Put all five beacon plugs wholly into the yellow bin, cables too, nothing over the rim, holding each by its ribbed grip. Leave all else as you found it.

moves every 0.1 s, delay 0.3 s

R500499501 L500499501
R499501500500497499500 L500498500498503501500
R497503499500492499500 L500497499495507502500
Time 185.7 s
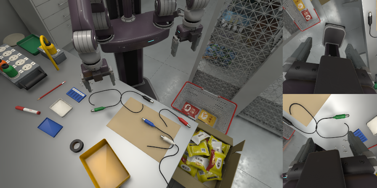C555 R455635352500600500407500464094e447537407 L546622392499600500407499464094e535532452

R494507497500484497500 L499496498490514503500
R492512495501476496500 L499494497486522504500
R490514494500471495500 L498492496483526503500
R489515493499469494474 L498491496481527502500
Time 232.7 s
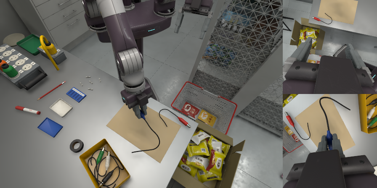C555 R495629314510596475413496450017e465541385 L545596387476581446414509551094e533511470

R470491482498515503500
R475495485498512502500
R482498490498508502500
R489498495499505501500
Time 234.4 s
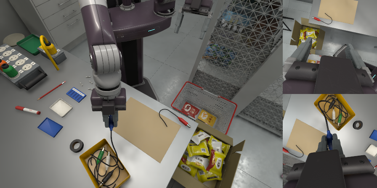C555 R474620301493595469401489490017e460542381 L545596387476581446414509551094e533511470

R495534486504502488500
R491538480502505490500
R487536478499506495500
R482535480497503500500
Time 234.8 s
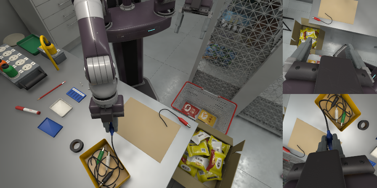C555 R473630297503597475401501490017e457550375 L545596387476580446414509551094e533511470

R478534482496500504500
R477532485496502504500
R479531488497506501500
R483530492499510498500
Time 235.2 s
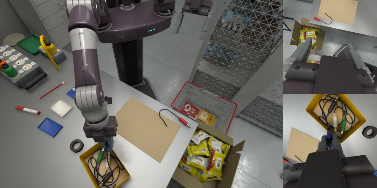C555 R467644289505596474400504495017e454562369 L545596387476581446414509551094e533511470

R487528495500511496500
R493523498500508497500
R498519501501504498500
R500512502
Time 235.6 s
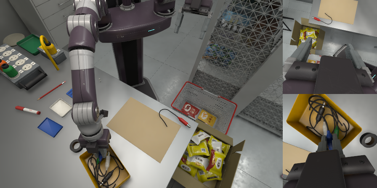C555 R459659284502596472400504506017e450577364 L545596387476581446414509551094e533511470

R500507502500501500500
R500503502
hold
hold
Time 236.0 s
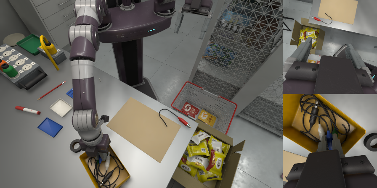C555 R458666284503596473401506510017e450583363 L545596387476581446414509551094e533511470

hold
R500498502500500500510
R500498502500500500508
hold
R500499501
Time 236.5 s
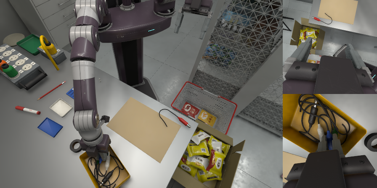C555 R458666284503596473401506511021e450583363 L545596387476581446414509551094e533511470

hold
hold
hold
hold
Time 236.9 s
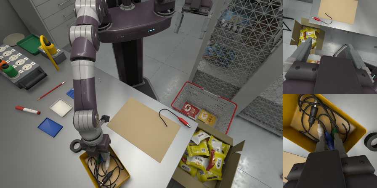C555 R458666284503596473401506511025e450582363 L545596387476581446414509551094e533511470

hold
R500488503
R501476506501500500500
R507462512
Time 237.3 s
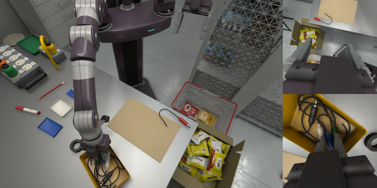C555 R458666284503596473401506511025e450583363 L545596387476581446414509551094e533511470

R516457519502499500500
R533467525504496500500
R549485530505492500503
R558498531505487501500
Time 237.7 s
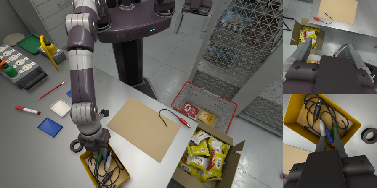C555 R461653288503597474401506510025e452568366 L545596387476581446414509551094e533511470

R558502530504483501504
R558504530502482501500
R557503530501482500505
R557504530500482500500
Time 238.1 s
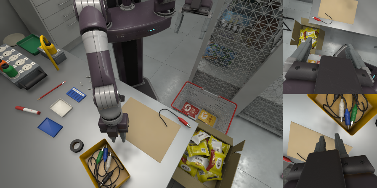C555 R483650301506598480400504493032e463562371 L545596387476581446414509551094e533511470

R558504530500481500503
R558504529499481500500
R558504528498482500500
R558503528496482499500
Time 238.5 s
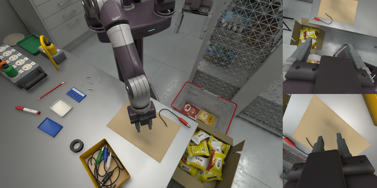C555 R507652313509598482406503467040e475561377 L545596387476581446414509551094e533511470

R558504528496482498500 L499499501
R554508525496483498500
R546512519496485498500
R530515511496488498500
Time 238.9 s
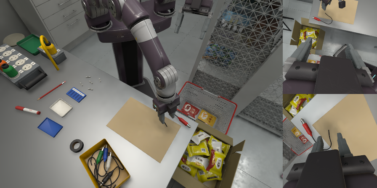C555 R532654325514597481418501443040e487563383 L546596387476581446414509551094e533511470

R515515503497492498500
R505509500
hold
hold
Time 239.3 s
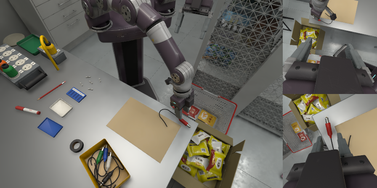C555 R546660330519596479429499430040e494570386 L546596387476581446414509551094e533511470

R499499501500500500500
R499499500
R499499500
hold
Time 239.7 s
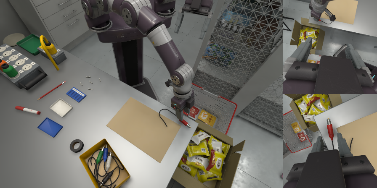C555 R547660330520596479429499429040e494571386 L546596387476581446414509551094e533511470

hold
R498499501
hold
R498499500
hold
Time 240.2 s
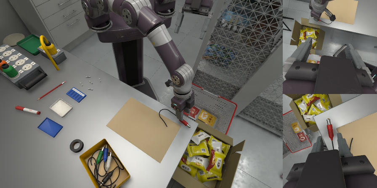C555 R547660330520596479429499429040e494571386 L546596387476581446414509551094e533511470

hold
hold
R502509499
R505520497501501501500
R505524496
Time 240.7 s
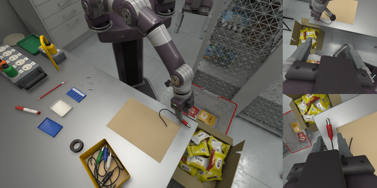C555 R546660329520596479429499429040e494571386 L546596387476581446414509551094e533511470

R505521496499500499500
R503515497
R501508499499500499487
R500503500
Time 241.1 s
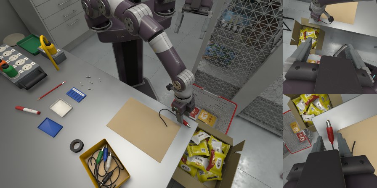C555 R548667328518596480429499430040e496579384 L546596387476581446414509551094e533511470

hold
hold
R499499500500500500473
hold
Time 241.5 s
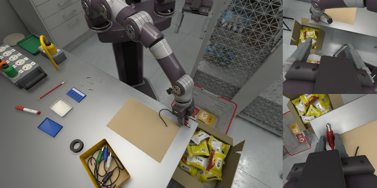C555 R549672327520596479429499430027e496584384 L546596387476580446414509551094e533511470

hold
hold
hold
hold
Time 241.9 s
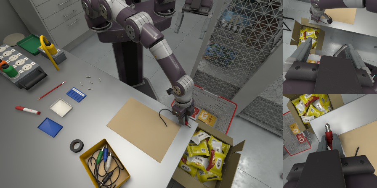C555 R549672327520596479429499430017e496584384 L546596387476581446414509551094e533511470

R497495499
R495490497499500500500
R491482494
R487475490499500500500
R483465486498500500500
R479459482497500499500
R474455478497500499500
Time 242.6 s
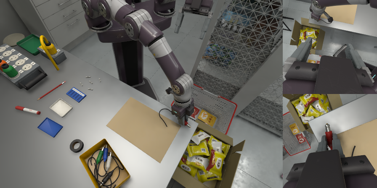C555 R547667325520595478429499430017e494578383 L546596387476580446414509551094e533511470

R470454474496500500500
R467458471495500500500
R464463467494500500500
R461471464493500500500
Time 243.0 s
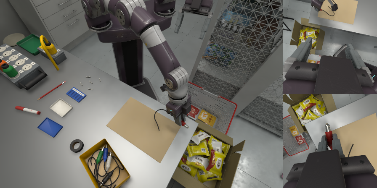C555 R539652317521594474429497430017e488568382 L546596387476580446414509551094e533511470

R458478462493500500500
R455486460492500500500
R453491458491501501500
R455495459491501501500
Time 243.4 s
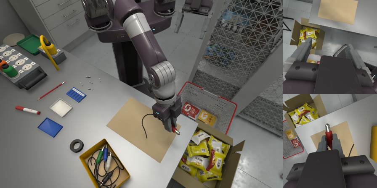C555 R522636302522591466429491430017e477560378 L545596387476580446414509551094e533511470

R457496460491501501500
R460498464491501501500
R465498468491501501500
R472499475492501501500
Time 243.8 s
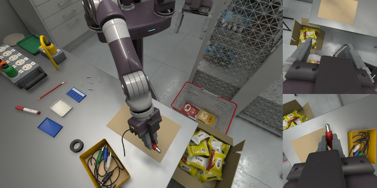C555 R505633286521588456429483432017e469562373 L545596387476580446414509551094e533511470

R479499482493500500500
R488498489495500500500
R493499494
R498498498498501500500
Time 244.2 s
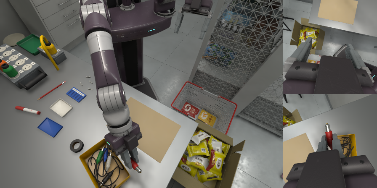C555 R489632271520582446428474435017e461569367 L545596387476581446414509551094e533511470

hold
R500499502
hold
hold
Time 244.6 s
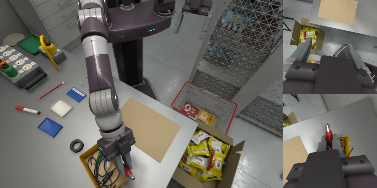C555 R487632268519579442428472437017e460570367 L545596387476581446414509551094e533511470

hold
hold
R501498502
hold
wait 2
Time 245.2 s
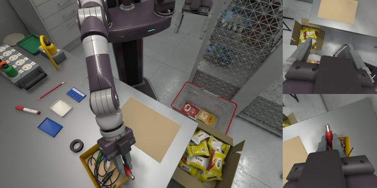C555 R487632268519579442428472437017e460570367 L545596387476581446414509551094e533511470

R499504505502497497500
R498510510504493495500
R495519516505487496500
R492528520507482497500
R488532518510482495500
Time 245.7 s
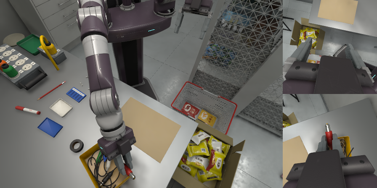C555 R487634269523580444429475434017e458570367 L545596387476581446414509551094e533511470

R482532514512486493500
R476528507508495496500
R472525500503502501500
R473521495497503508500
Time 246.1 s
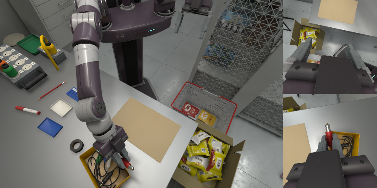C555 R483645276539584462445487417017e451580363 L545596387476580446414509551094e533511470

R476519494493501513500
R483518495492493515500
R490518496492485516500
R495515498493482514500e504513499
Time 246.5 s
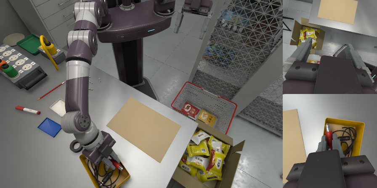C555 R472656275535586464446487417017e447587363 L545596387476581446414509551094e533511470

R498512500494483511500
R500506501496488507500
R501502501497492504500
R501500502499496502500
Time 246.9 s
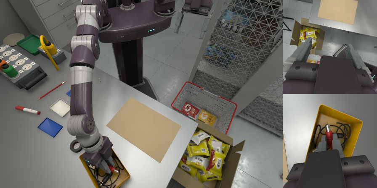C555 R468664273525588461469469410017e448592362 L545596387476581446414509551094e533512470

hold
R500499501
hold
hold
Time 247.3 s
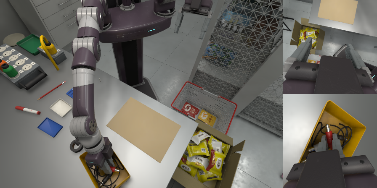C555 R468666273524589461480465409017e449594362 L545596387476581446414509551094e533512470

hold
hold
R500498502500500500510
R500498502500500500508
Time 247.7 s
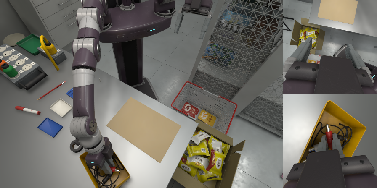C555 R468666273524589461480465409017e449594362 L545596387476581446414509551094e533512470

hold
hold
hold
hold
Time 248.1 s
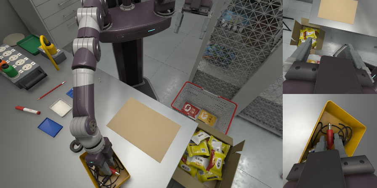C555 R468665273524589461480465409025e449594362 L545596387476581446414509551094e533512470

R498491505502500501500
R496480509504500501511
R494466514506500501500
R492459518508502501519
R492460520508507502500
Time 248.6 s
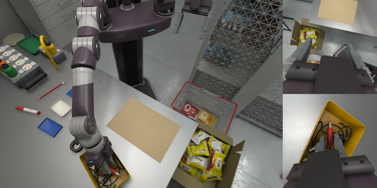C555 R467662275524590463480467408036e448589362 L545596387476581446414509551094e533512470

R493468520507513502518
R495473519507516502500
R495474520507517502518
R495475521506517502500
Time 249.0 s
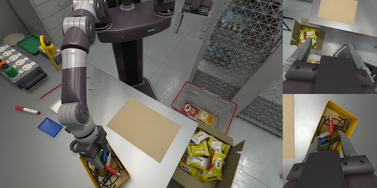C555 R464647282519593470471476407073e448571365 L545596387476581446414509551094e533512470

R495475521505517502503
R495476521504516503500
R496479519503514503500
R497484515502510502500
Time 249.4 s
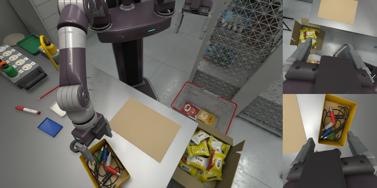C555 R462636290509596474449482416094e450558370 L545596387476581446414509551094e533512470

R498491510502507501500
R499495505
hold
hold
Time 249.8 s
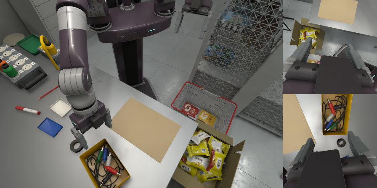C555 R460630295503597475437482424094e451550374 L545596387476581446414509551094e533512470

hold
hold
hold
hold
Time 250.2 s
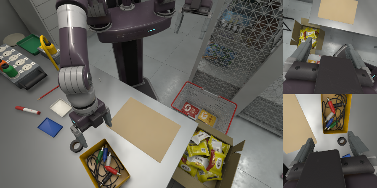C555 R460630296502597476437483425094e451550374 L545596387476581446414509551094e533512470

hold
hold
hold
hold
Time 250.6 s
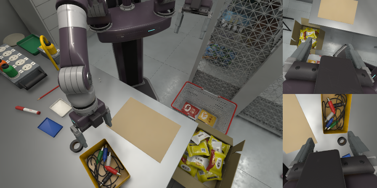C555 R460630296502597476437483425094e451550374 L545596387476581446414509551094e533512470

hold
hold
hold
hold
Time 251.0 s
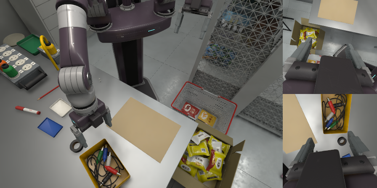C555 R460630296502597476437483425094e451550374 L545596387476581446414509551094e533512470

done
